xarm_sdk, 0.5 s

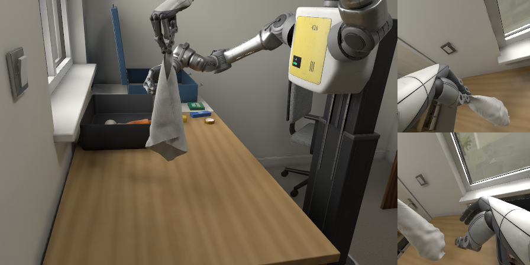R 638 -90 262, 2 83 -56, 100 -2 0, 41, tips 14 22 134, 26 79 136, 7 80 136, -11 43 72. L 655 145 438, -7 3 -100, -86 -51 5, 0, tips 17 -44 135, 25 -53 135, 7 -49 134, -11 -46 60. Base. Camera 791 1065 551, -24 -90 -36, -97 23 5
right.set_servo_cartesian([637.8, -89.6, 261.6, -179.9, -56.1, 88.6])
right.set_gripper_position(336)
right.move_thumb(13.9, 22.3, 134.4)
right.move_index(25.6, 79.4, 135.6)
right.move_middle(6.9, 79.7, 135.6)
right.move_ring(-10.7, 43.5, 71.5)
left.set_servo_cartesian([655.1, 144.9, 437.7, 177.2, 3.4, -59.6])
left.set_gripper_position(0)
left.move_thumb(17.3, -43.5, 135.1)
left.move_index(24.9, -53.4, 135.5)
left.move_middle(6.6, -49.4, 134.4)
left.move_ring(-11.1, -46.2, 60.2)
base.move(0.0, 0.0, 0.0)

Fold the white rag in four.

right.set_servo_cartesian([637.8, -89.9, 261.6, -179.9, -56.2, 88.6])
right.set_gripper_position(337)
right.move_thumb(13.5, 22.2, 134.4)
right.move_index(25.5, 79.5, 135.6)
right.move_middle(6.9, 79.7, 135.5)
right.move_ring(-10.7, 43.5, 71.6)
left.set_servo_cartesian([660.3, 144.5, 439.2, 178.1, 7.7, -47.8])
left.move_thumb(21.0, -74.4, 120.9)
left.move_index(20.7, -37.1, 128.7)
left.move_middle(4.7, -37.2, 126.9)
left.move_ring(-11.0, -45.8, 60.3)
